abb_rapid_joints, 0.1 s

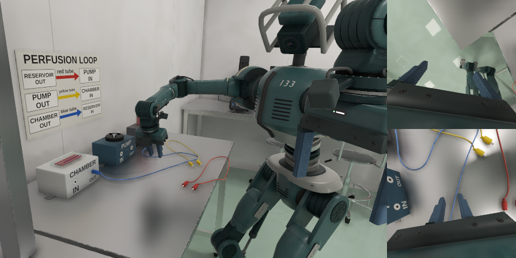R joints 85 40 -97 91 -93 103 4, 447 -252 82, -25 -29 -92, -74 67 -1, 30. L joints -6 116 13 100 117 -91 15, 380 447 294, 0 0 -100, 0 -100 0, 110. Torso joints 374. Base. Camera 684 646 454, -39 -88 -27, -92 39 5
T_ROB_R: MoveAbsJ [85.5,39.6,-97.1,90.9,-92.7,102.5,3.9], vmax, fine, tool0;
T_ROB_R: g_MoveTo 30.3;
T_ROB_L: MoveAbsJ [-6.5,116.2,13.4,99.7,116.7,-91.2,14.6], vmax, fine, tool0;
T_ROB_L: g_MoveTo 110.0;
Set_torso [374.2];
Set_base [0.0,0.0,0.0];

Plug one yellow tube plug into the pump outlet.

T_ROB_R: MoveAbsJ [82.8,44.9,-94.8,95.4,-88.5,101.8,21.5], vmax, fine, tool0;
T_ROB_L: MoveAbsJ [-6.6,115.9,13.2,100.0,116.4,-90.8,14.7], vmax, fine, tool0;
Set_torso [376.9];
